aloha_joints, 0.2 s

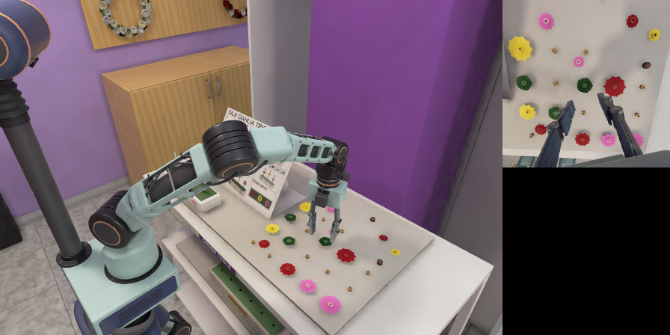R joints -121 -51 -127 88 -43 65 -12, 523 -239 89, -2 0 -100, 27 -96 0, 55. Torso joints 374. Base. Camera -136 -698 819, 55 65 -53, 75 -66 -4
[-2.109, -0.883, -2.218, 1.534, -0.756, 1.131, -0.207, 0.40, 0.374, 0.000, 0.000, 0.000]

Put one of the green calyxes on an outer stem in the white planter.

[-2.155, -0.965, -2.207, 1.461, -0.818, 1.144, -0.182, 0.40, 0.374, 0.000, 0.000, 0.000]
